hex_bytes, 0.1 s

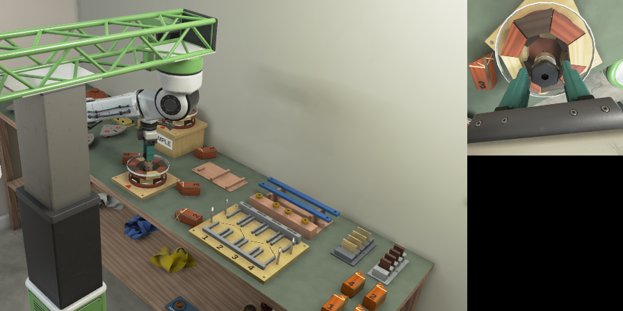R -261 991 1776, 0 100 0, 38 0 -92, 51. Base. Camera 1126, 5 48 88, 100 -10 0

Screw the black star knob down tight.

7FF7FE804800800800A95800800800
